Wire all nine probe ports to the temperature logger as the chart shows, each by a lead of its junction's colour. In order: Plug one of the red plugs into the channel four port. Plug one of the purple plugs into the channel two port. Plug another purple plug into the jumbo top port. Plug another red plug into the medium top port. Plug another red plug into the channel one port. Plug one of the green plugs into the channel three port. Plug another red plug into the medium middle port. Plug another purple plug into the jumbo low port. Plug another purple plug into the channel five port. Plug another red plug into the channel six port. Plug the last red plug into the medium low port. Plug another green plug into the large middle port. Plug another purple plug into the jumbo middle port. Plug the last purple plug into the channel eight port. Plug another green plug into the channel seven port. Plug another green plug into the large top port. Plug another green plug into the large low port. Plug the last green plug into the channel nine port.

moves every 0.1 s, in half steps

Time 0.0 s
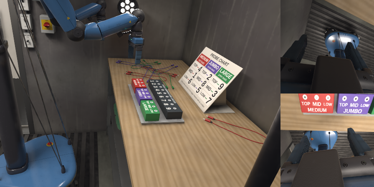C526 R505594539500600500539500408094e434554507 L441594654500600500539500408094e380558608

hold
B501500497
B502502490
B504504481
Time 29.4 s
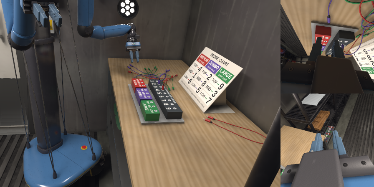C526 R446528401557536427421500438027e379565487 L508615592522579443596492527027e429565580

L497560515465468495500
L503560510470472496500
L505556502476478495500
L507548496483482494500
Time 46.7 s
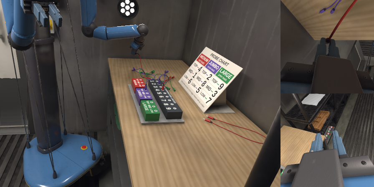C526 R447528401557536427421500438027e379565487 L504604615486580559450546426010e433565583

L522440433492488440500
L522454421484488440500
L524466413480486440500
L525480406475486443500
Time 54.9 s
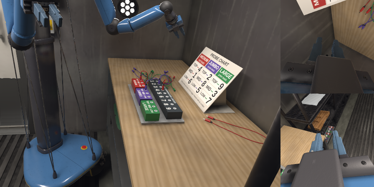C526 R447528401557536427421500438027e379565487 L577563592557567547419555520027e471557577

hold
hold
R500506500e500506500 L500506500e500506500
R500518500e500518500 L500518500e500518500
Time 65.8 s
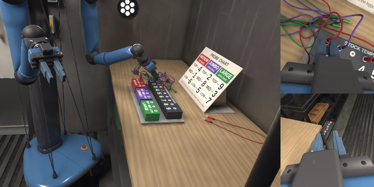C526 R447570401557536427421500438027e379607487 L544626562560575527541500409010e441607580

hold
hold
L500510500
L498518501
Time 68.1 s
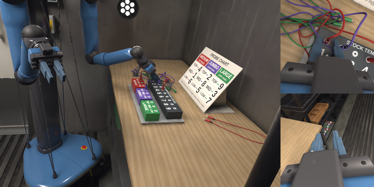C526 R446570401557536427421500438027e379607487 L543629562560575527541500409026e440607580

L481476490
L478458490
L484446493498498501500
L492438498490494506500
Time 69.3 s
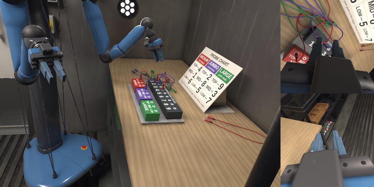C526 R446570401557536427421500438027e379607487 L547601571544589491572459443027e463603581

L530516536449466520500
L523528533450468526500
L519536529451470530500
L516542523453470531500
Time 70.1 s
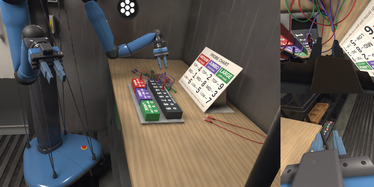C526 R447570401557536427421500438027e379607487 L555618581525577442597479514027e469600594

L512558498458468515500
L512554493463472512500
L512550489470478508500
L509544488480486505500
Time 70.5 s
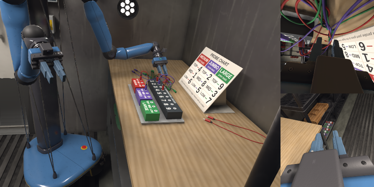C526 R447570401557536427421500438027e379607487 L558630580532561427593496538027e465601595

L507536489489492504500
L504522491494496501500
L500508496
hold
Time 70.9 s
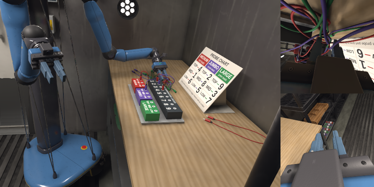C526 R447570401557536427421500438027e379607487 L559635578534557425591500541027e464602594

hold
hold
hold
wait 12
L499484503
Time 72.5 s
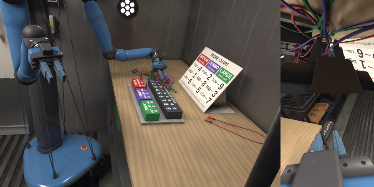C526 R447570401557536427421500438027e379607487 L559635578534557425591500541027e464602594

L499466507501500502500
L497450511506502506500
L498440513511504512500
L509428511517504518500
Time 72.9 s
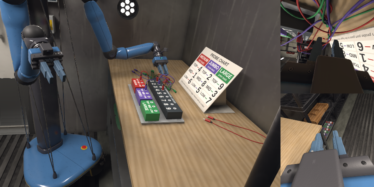C526 R447570401557536427421500438027e379607487 L559625580530562427592502540027e467600595

L522424506523506524500
L545440490527508528500
L563462473532508528500
L567484455536506528500
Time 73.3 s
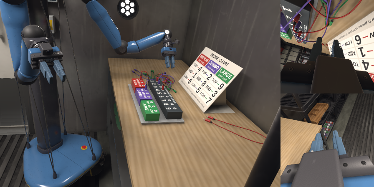C526 R446570401557536427421500438027e379607487 L566613579516577438592511537027e486590595

L562498444541506527500
L549502433543504524500
L536502426546504520500
L519504420548504516500
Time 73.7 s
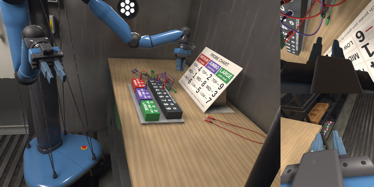C526 R447570401557536427421500438027e379607487 L579613564494595470590518539027e504574583

L499508420548502512500
L472532442547500506500
L454558471543500503500
L459572496536502503500
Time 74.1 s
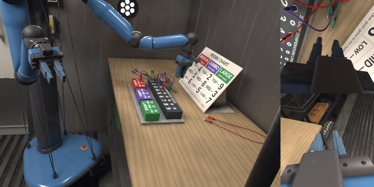C526 R447570401557537427421500438027e379607487 L576618551488599501590511543027e504572567

L475572509530502499500
L486566512522500499500
L491556512515500498500
L495542507508500498500
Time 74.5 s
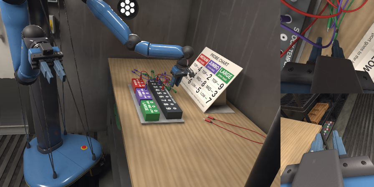C526 R447570401557536427421500438027e379607487 L571633553488597521590502543027e501575563

L496532505503500498500
L499516503502500499500
hold
hold
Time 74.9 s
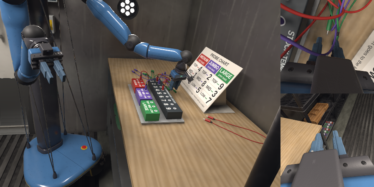C526 R447570401557536427421500438027e379607487 L570639554489596524590500543027e501575563

hold
L495506507498500501491
L490512515
L488516519
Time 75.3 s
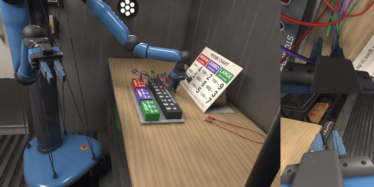C526 R447570401557537427421500438027e379607487 L569641556488597523590500543027e500577564

L490516519
L490518519
L492518518
L494514515
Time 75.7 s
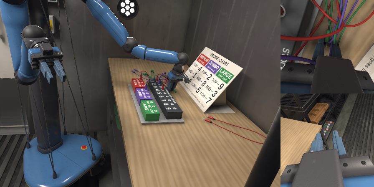C526 R447570401557536427421500438027e379607487 L567644560488597523590500543018e497580567

L496508509499500498500
L498504504
hold
hold
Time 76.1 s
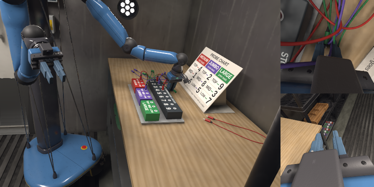C526 R446570401557536427421500438027e379607487 L567645561489597523590500543018e496581567

L500500500500500500482
hold
hold
hold
hold
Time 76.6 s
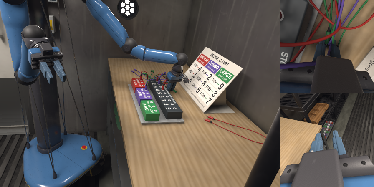C526 R447570401557536427421500438027e379607487 L567645561489597523590500543014e496581567

hold
hold
hold
hold
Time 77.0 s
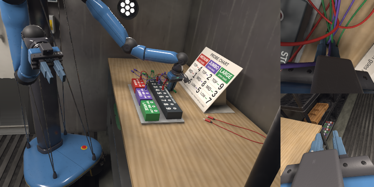C526 R446570401557536427421500438027e379607487 L568643561490597523590499543003e497581567

hold
hold
hold
L497510502
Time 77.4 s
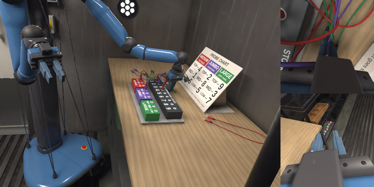C526 R446570401557536427421500438027e379607487 L567643560489597523590499543003e497581567

L498504501500500500527
L499500498
L502498495
L503498494
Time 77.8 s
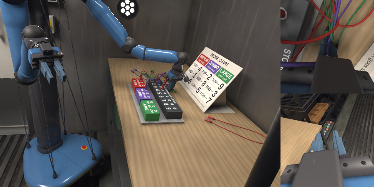C526 R447570401557536427421500438027e379607487 L567643560489597523590500543003e496581567

L505498493
hold
hold
hold
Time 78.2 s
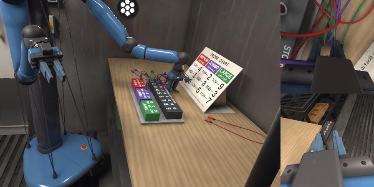C526 R447570401557536427421500438027e379607487 L568643559489597523590500543030e497580566

hold
hold
L495502498501502502500
L490506499
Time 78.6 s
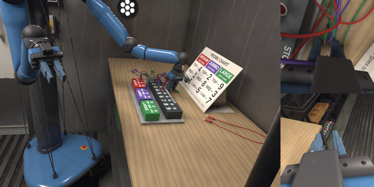C526 R447570401557536427421500438027e379607487 L567643559489597524590500543030e497580566

L490510499
L493512499
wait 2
L500500500500500500470
hold
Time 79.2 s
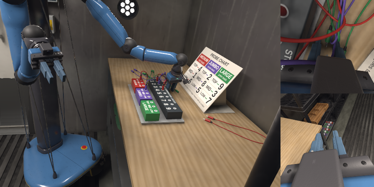C526 R447570401557536427421500438027e379607487 L566645559489596524591500543030e496581566

hold
hold
hold
hold
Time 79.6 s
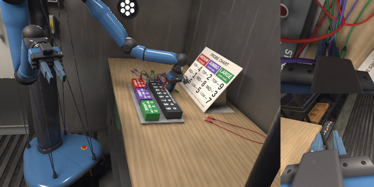C526 R447570401557536427421500438027e379607487 L566645559489596524590500543011e496581566

hold
hold
L502496487500504500500
L508492473498510501500
L513486458499518498500
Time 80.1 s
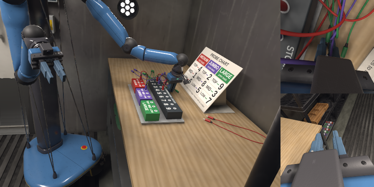C526 R447570401557536427421500438027e379607487 L567645556489597524592501539010e497580565

L513484449499526498500
L514484439500536500500
L514486435500542500500
L513494438499540498500
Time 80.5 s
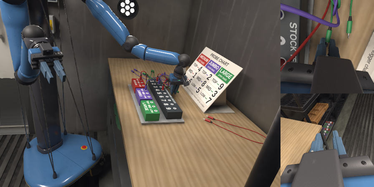C526 R447570401557536427421500438027e379607487 L570642543496597526599500514010e498576558

L510502444499536498500
L507510455500528500500
L504516466500518500500
L501516477498510501500
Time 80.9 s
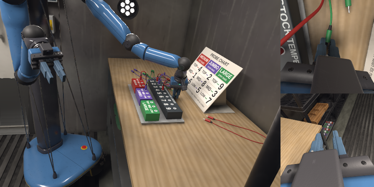C526 R447570401557536427421500438027e379607487 L571644533502597526600500493010e499571552

L499512487498506501510
L499508494500502500503
L501502497497500499500
L500504500478500501500
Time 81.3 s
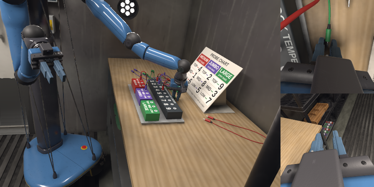C526 R447570401557536427421500438027e379607487 L571645531502597525600500490020e500570551

L500504504461500504500
L499502507452500504500
L500498504449500504500
L500496504450500505500
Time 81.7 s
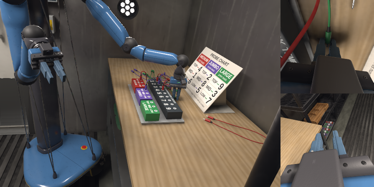C526 R447570401557536427421500438027e379607487 L571646531499600492600500490013e496580562

L500494504450500505500
L499494503450500505500
L499494503450500505500
L500496504450500505500
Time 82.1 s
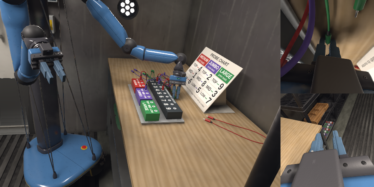C526 R447570401557536427421500438027e379607487 L571645532495589455600500490013e496583572

L501496506452500504500
L499496507452500504500
L499498507454500503487
L500500504471500502500
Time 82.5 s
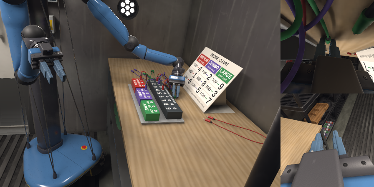C526 R447570401557536427421500438027e379607487 L571644533493570429599500490013e500580580

hold
L501502502500500500500
hold
L500502500
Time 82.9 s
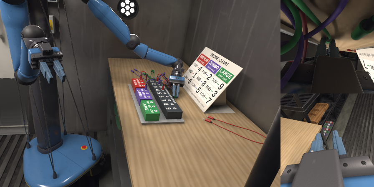C526 R446570401557536427421500438027e379607487 L571644534493564423600500490011e501578581

hold
hold
L500502500500500500516
hold
hold
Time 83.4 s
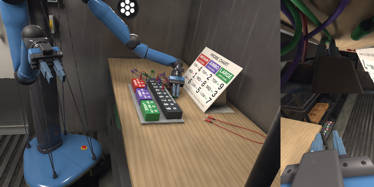C526 R446570401557536427421500438027e379607487 L571644534493563423600500490011e501578581

hold
hold
hold
hold
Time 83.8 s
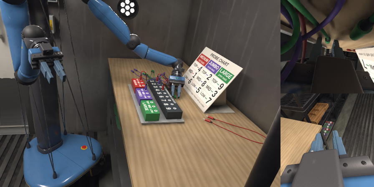C526 R447570401557536427421500438027e379607487 L572644534493563423600500491026e501578581

L497498499
L497496499
hold
hold
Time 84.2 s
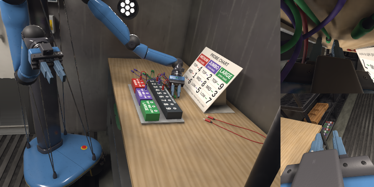C526 R447570401557536427421500438027e379607487 L571643534493564423600500490027e500579581

hold
hold
L501500511502500499500
L503500521
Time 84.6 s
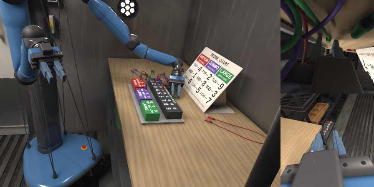C526 R447570401557536427421500438027e379607487 L572643534493564424600500490027e500579581

L501502518
hold
L501502502
L500500500501500502473
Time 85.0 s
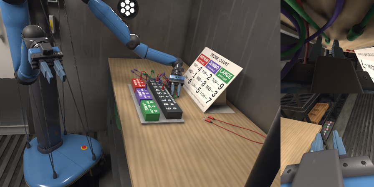C526 R447570401557536427421500438027e379607487 L572644537493564424600500490027e501578582

L500500500
L500500500500500500500
hold
hold
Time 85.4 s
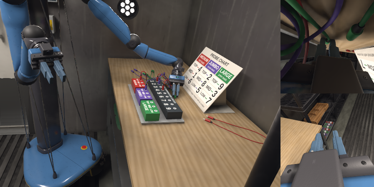C526 R447570401557536427421500438027e379607487 L572644537493565424600500490011e501578582

hold
hold
hold
L500484500
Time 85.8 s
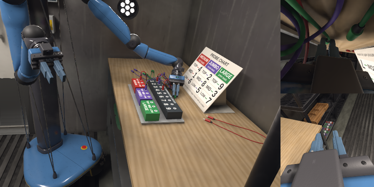C526 R447570401557536427421500438027e379607487 L572644537493565424600500490010e501578582

L500466500
L502452499503506494500
L503444498508512486500
L508438498515518478500
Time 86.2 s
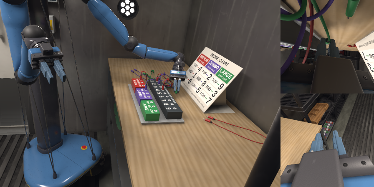C526 R447570401557536427421500438027e379607487 L573634537493568427599495486010e498582582

L511434499520526470500
L514432497525532463500
L519432496527534459500
L519434496529536458500
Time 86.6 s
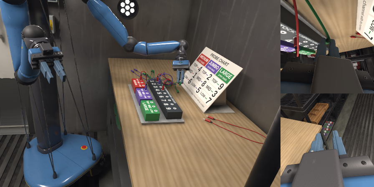C526 R447570401557536427421500438027e379607487 L576619536499581441589474462010e497582578

L518436495531538457500
L509438492531538457500
L499440494531536457500
L479454496532534459500
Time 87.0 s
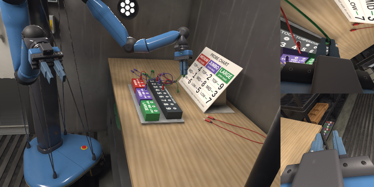C526 R447570401557536427421500438027e379607487 L578606535514591460562461432010e497582572

L461470499531532462500
L449486504531532462500
L443494509531532462500
L441498513532530463500
